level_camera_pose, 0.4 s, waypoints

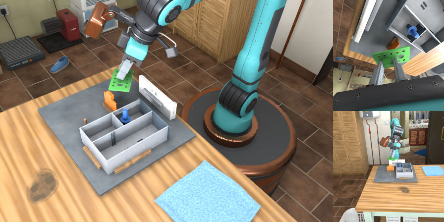R -87 512 661, -41 91 2, -6 0 -100, 25. Camera 659, 4 70 71, 100 -6 0
R478628415459591502494500400025

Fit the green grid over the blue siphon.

R485631403466591525441500419000
